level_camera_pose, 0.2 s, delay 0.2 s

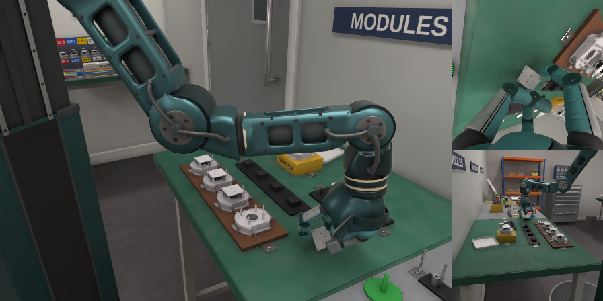R 174 405 489, -20 88 44, -37 -48 79, 44, tips 0 30 106, 26 15 153, -26 15 154. Base. Camera 429, -1 42 91, 100 2 0
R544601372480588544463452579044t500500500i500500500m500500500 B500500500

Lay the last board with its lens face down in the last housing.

R539591374484593533461463584029i498499500m502499499
